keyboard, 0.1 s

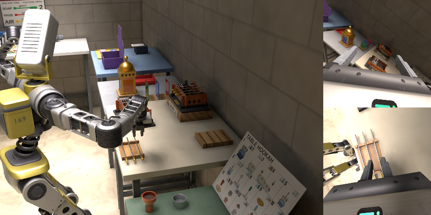R -113 761 1408, -7 91 41, 98 -1 19, 24. L -538 405 1764, 81 23 54, 58 -29 -76, 110. Base. Camera 1705, 0 41 91, 100 1 0

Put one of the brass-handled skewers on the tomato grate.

R> d3 f8 s18
